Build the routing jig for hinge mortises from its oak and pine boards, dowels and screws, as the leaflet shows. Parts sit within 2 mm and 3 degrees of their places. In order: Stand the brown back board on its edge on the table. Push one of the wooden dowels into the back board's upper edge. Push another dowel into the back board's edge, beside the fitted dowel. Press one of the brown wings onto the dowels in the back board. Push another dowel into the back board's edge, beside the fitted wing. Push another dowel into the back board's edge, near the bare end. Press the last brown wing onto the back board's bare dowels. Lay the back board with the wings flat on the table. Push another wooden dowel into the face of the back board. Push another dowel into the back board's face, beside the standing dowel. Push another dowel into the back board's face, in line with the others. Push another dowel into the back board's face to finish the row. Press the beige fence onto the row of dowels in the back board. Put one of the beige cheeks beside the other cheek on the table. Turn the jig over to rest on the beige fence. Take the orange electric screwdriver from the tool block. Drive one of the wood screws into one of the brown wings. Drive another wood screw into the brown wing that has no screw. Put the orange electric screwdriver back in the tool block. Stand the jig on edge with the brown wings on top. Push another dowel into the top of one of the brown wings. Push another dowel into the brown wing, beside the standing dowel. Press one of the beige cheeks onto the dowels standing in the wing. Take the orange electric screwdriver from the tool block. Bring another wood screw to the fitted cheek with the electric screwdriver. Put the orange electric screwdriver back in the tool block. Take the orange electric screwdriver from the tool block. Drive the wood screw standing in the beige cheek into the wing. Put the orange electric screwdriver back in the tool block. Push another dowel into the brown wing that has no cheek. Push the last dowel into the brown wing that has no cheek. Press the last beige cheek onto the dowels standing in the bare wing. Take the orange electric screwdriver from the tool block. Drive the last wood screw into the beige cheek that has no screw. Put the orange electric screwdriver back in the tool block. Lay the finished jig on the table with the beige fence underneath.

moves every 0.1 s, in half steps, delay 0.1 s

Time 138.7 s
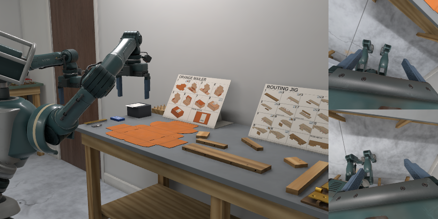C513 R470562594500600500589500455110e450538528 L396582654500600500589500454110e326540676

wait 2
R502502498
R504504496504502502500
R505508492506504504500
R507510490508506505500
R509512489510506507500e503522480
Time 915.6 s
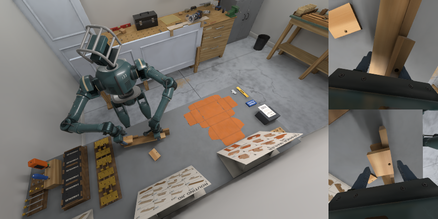C555 R410725341520598505480499598074e326678349 L468746353500600501479499598058e499659414

R497500518493498527460
R498500509496500514460
R501504502499500504460
R500510500500500500467
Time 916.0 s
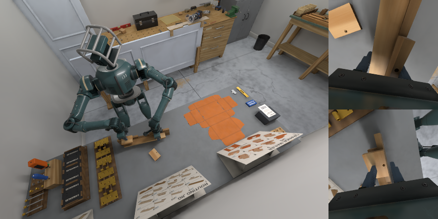C555 R409724346500600500479500598033e334675348 L468746353500600501479499598058e499659413

R501516502
R500518500
R500518500
R499520498
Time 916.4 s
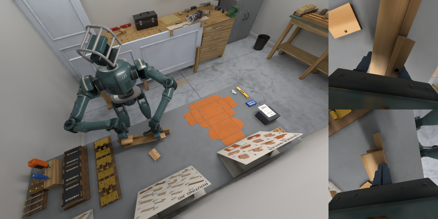C555 R409726346500600500479500598000e334676348 L468746353500600501479499598058e499659413

R499526498
R499532498
R499538498
R499542498
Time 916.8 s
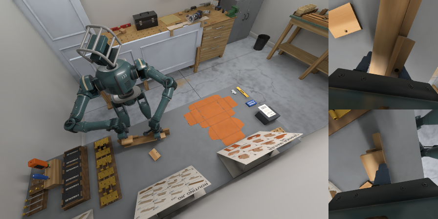C555 R409727346501600499479501598000e334677348 L468746353501600500479500598058e499659413

R499546496
hold
R499540496
R499524498
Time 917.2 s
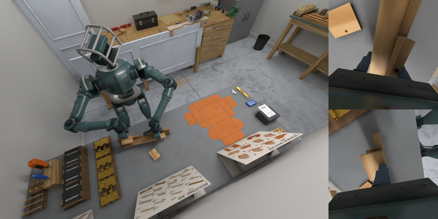C555 R409727346501600499479501598000e334677348 L468746353501600500479500598058e498659413

R499512498
R499510498
hold
hold
hold
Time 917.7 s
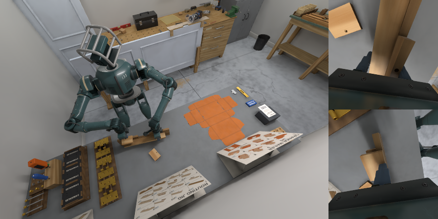C555 R409727346500600500479500598000e334677348 L468746353501600501479500598058e499659413

hold
R499508498501500502540
R499492498501504502540
R498472499500510500540
R493452496499522498540
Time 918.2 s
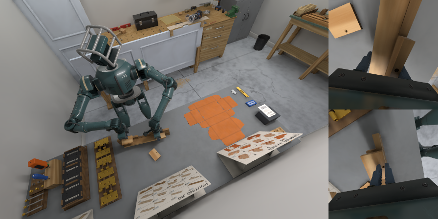C555 R409726346500600500481500598015e335677348 L468746353501600501479499598058e499659414

R481448493499536498540
R458454485498552499538
R433460478497564497500
R410468473499574496500
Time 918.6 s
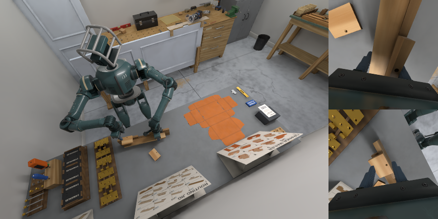C555 R403716344501600499511501599051e330672348 L468746353501600501479499598058e499659413

R398474468499580496500
R394476465499584496500
R394478467498584494500
R392478468498584494500
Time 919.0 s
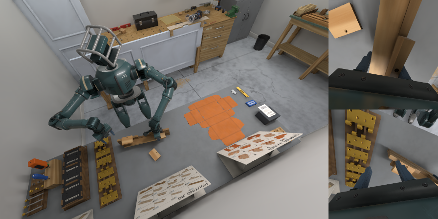C555 R382710337503600496564501577066e311670353 L468746353501600501479499598058e499659414

R392478468500582494500
R394476465502584493500
R394478465502584493500e434484551
R394478465500584494500e439484554
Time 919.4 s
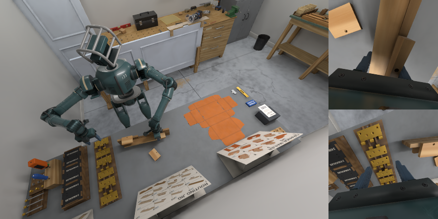C555 R359705329505600494597496525066e292669363 L468746353501600501479499598058e499659414

R394476467500582494500e447488551
R392476466502582493500
R394476467502582491500
R394478465502584491500
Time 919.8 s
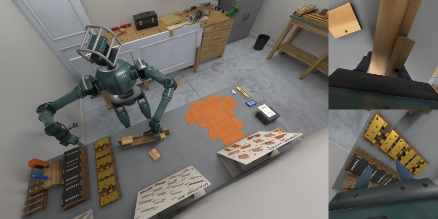C555 R336700322507599492593491465066e281666374 L468746353501600501479499598058e499659414

R394478467503582491500
R394478467503582491500
R392476468503584489500
R394476467503582489500
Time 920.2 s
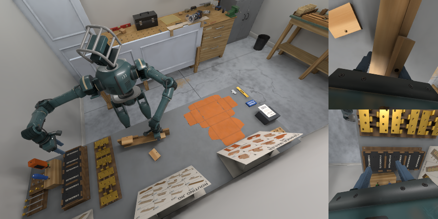C555 R314695315509599490555487418066e275665382 L468746353501600501479499598058e499659414

R392476466503582489500
R392476466505582490500
R396478466505582488500
R396478466505582488500
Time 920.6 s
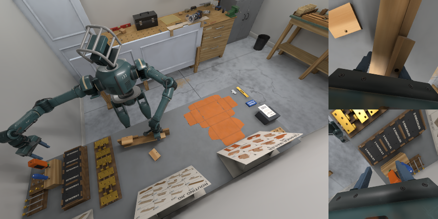C555 R293690308511599488505487401066e274664383 L468746353501600501479499598058e499659414

R394478465505582488500
R402484467505576488500
R414494471505568490500
R439516478504556493500
